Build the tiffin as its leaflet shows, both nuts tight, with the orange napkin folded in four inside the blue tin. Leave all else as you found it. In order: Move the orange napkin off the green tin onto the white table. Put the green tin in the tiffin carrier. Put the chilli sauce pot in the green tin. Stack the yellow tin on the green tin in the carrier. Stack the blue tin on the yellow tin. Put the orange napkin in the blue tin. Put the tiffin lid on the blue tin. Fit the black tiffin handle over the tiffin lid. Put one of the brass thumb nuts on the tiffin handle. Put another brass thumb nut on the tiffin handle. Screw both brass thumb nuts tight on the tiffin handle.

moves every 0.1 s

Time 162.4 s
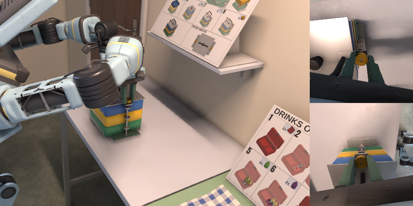C528 R487639501500600500421500439025e470587426 L461638543500600500484500599025e396602580

R500501500500519500500 L500500500501520500500
hold
hold
hold
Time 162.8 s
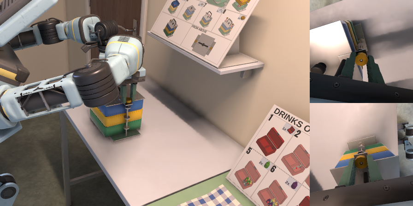C528 R487639501500600500414500449025e470586426 L461638543501600500496500600025e396602580

R500500500501522500500 L500500500500522501500
R500500500501541500510 L500500500500541501510
R500500500501530500508 L500500500501530500508
R500500500500507500500 L500500500501507500500
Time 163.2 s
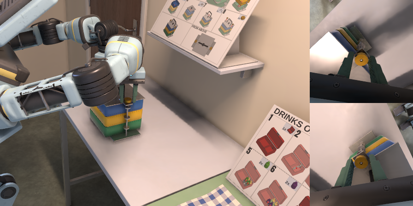C528 R487639501501600500401501485035e470586426 L461638543501600500534499594033e396602580

R500500500500479500500e500500500 L500500500500479500500
R500500500500457500500 L500500500499457500500
R500500500500447500500 L500500500500447500500e498495500
R500500500500446500500 L500500500500446500500
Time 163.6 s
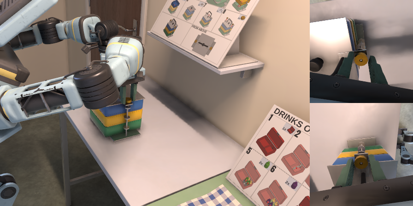C528 R487639501500600500429500430033e470588426 L461639543500600501472500596033e396601580

R500500500500446499500e502505500 L500499500500446499500
R500500500499446499500 L500500501500446499500
R500500501499446499500 L500500500500446500500
R500501500500446500500e502506500 L500500500499446500500
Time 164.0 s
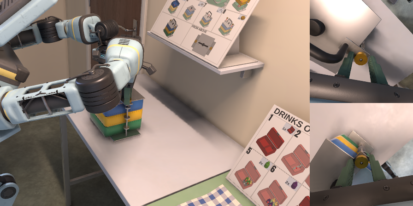C528 R487639501501600500502500400033e472591426 L461638543500600500411500546033e396600580

R500500499500446500500 L500500500500446499500
R500500500500446500500 L500500500500446499500
R500500500499446499500e501504500 L500500500500446499500
R500500500499446499500 L500500500500445500500
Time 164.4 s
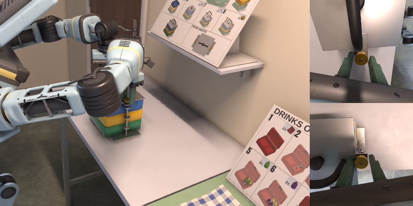C528 R487639501501600500574500433033e472593426 L461639543500600500406501467033e395599580

R500500500500446500500 L500500500500446500500
R500500500500446500500e502506501 L500500500500446499500
R501500500500446499500 L500500500500446499500
R500500501499446499500e501504502 L500500500500446499500
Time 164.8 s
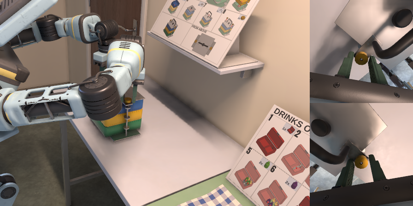C528 R487639501500600500600500508033e473596426 L461638543500600501460501408033e395598580

R500501500499446499500 L500500500500446500500e498493499
R500500500500446500500 L500500500499446500500
R500500500500445500500e501504500 L500499500500445499500
R500500500500446499500 L500501500500446499500
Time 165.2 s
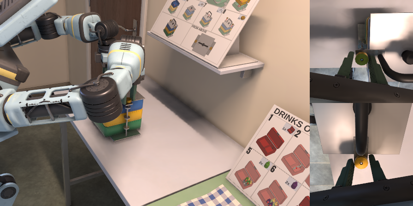C528 R488639501500600500562500578033e474597427 L461638543500600500539500408033e394595580

R499500500500446499500 L500500500500446499500
R500500500499446500500e501504502 L500500500500446500500
R501500500499446499500 L500500500500446500500
R500500500500446499500e500501499 L500500500500446500500
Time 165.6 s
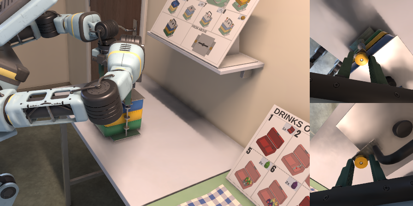C528 R487639501501600500486500599033e474599427 L461639543500600501594500465033e394593580

R499501500500446500500 L500500500500446500500
R500499500500446500500 L500499499500446499500
R500500500500446499500e501504501 L500499500500446499500
R500500500500449499467 L500501501499449500467
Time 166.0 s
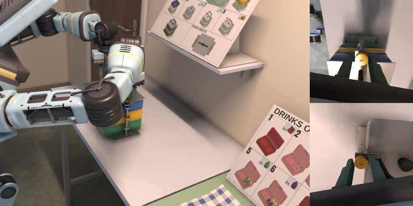C528 R487639501501600500419500559033e474601427 L461638543500600500590500544033e394591579

R500500500500469500500 L500501500499469500500
R500501500500492500500 L500501500500493500500
R500501500500520500500 L500501500500520500500
R500501500500541501500e499495499 L500501500500541500500
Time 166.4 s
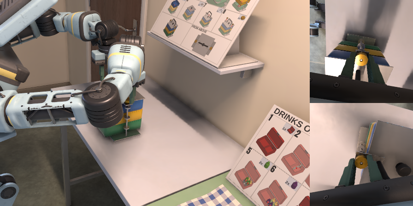C528 R487639501501600500421500561025e474602427 L462639543500600500591500541025e393591580

R500501500500550501500 L500501500501550500500
R500501500500552501500 L500501499501552500500
R500501500500552501500e499496499 L499501499500552501500
R500501500501552501500 L499501499500552501500
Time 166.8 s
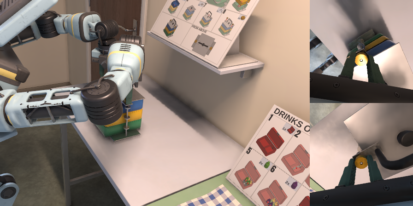C528 R487639501500600500486500599025e474600427 L462639543501600500594499466025e394594580

R500501500501552501500 L499501500500552501500
R500501500501551501500e499495499 L499501500501552501500
R500501500500552500500 L499500500501552501500
R500501500500552500500 L499500500501552501500
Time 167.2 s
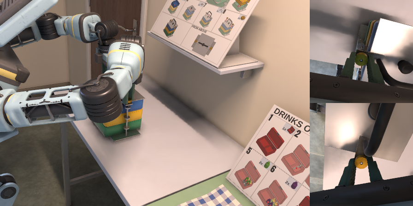C528 R487639501500600500560500580025e474598427 L462639543501600500543499410025e395596580

R500501500500552500500e499496499 L499500500501552501500
R500501500501551501500 L499500500501552501500
R500501500501551501500 L498500500501552501500
R500501500500552500500e498494498 L498500500501552501500
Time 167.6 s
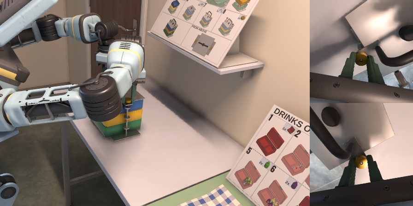C528 R487639501500600500599500516025e473596427 L462639543501600499467500406025e395598580

R500501500500552500500 L498500500501552501500
R500500500500551501500 L499500500501552501500
R500500500501551501500e499496499 L499500501501552501500
R500500500501552501500 L499500501501552501500
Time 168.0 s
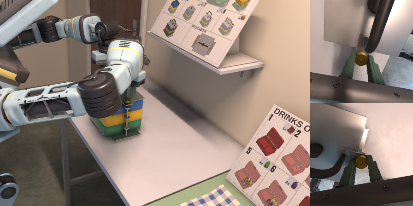C528 R487639501501600500582500442025e473594427 L462639543501600500411500455025e395599580

R500500500501552501500e498493499 L499500501501552501500
R500500500501552501500 L499500501500553501500
R500500500501552501500 L499500500500553500500
R500500500500552500500e498494500 L499500499500553500500
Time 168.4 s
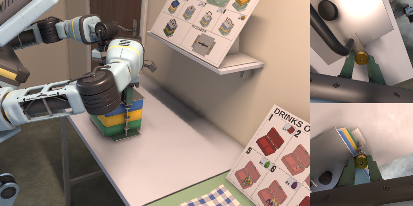C528 R487639501500600500519500402026e472592426 L462639543501600500405501531027e396600580

R500500500500553500500 L499500499500552501500
R500500500501553500500 L499500500500552501500
R500500500501553501500e498494499 L499500500500553500500
R499500500501549501500 L500500500500549500500
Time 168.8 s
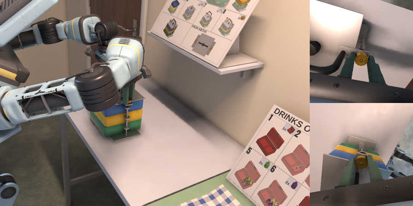C528 R488639501500600500444500417026e471589426 L461639543501600500453501588027e396601580

R499500500500531500500 L500500501501530501500
R500500500 L500500500501511500500
hold
L500500500500501500500
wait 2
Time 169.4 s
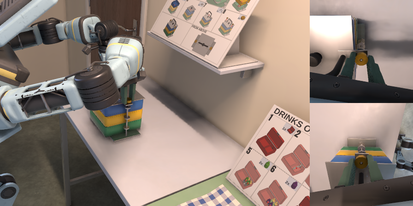C528 R487639501500600500431500428027e471588426 L462639543501600500469500595026e396602580

R500500500500515500500 L500500500500515500500
R500500500500527500500e498495499 L500500500500527501500
R500500500500521500500 L499500500500521501500
L499500500500508500500
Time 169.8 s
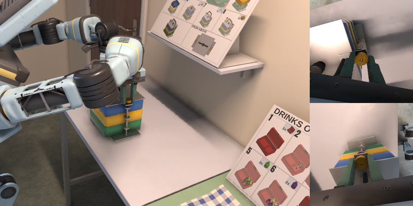C528 R487639501500600500415500448027e470587426 L461639543500600500494500600027e396602580

hold
hold
R500500500501523500500 L500501500500523500500
R500500500501541500500e497493499 L500501500500541501500
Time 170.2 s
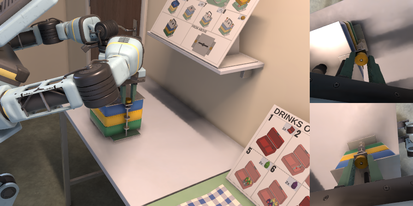C528 R487639501500600500408501461027e470587426 L461639543501600500509500600028e396602580

R500500500500530500500 L500500500500530501500
R500499500500511500510 L500500500500512500510
L500500500500502500510
R500498500 L500498500
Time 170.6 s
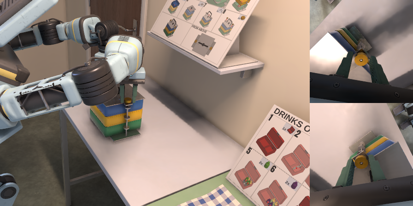C528 R487639501501600500401501486036e470585426 L461639543500600500535500594036e396602580

R500488500 L500488500e498489498
R500478499 L499478500e497478496
R501474494 L494475502500499498500e492478503
R503477486 L488477506e487484511
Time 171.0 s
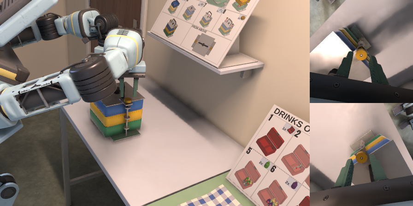C528 R488631500501600500401501486036e468582426 L460631543501600500535500594036e395595580

R506482472 L476482515
R508487462 L467486520e474490529
R507490463 L468490520500500501500e473487526
R504493472 L476493516e479490518
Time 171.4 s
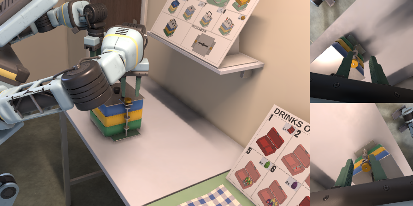C528 R490625486501600501401501486036e466582414 L449625551502600500535499594036e385590591

R503497485 L487496509
L496500503500500501500
hold
R500500500
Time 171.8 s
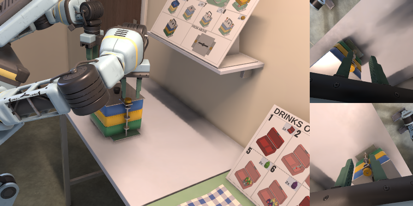C528 R490624482501600500401501486036e466583411 L446624553501600500535500594036e382589593

hold
hold
hold
hold
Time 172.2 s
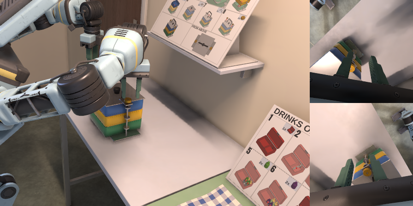C528 R490624482500600500401501486036e466583411 L446624553501600500535500594036e382589593

hold
hold
hold
hold
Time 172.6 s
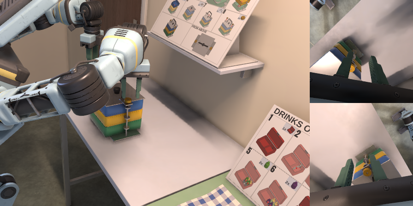C528 R490624482500600500401501486036e466583411 L446624553501600500535500594036e382589593

done
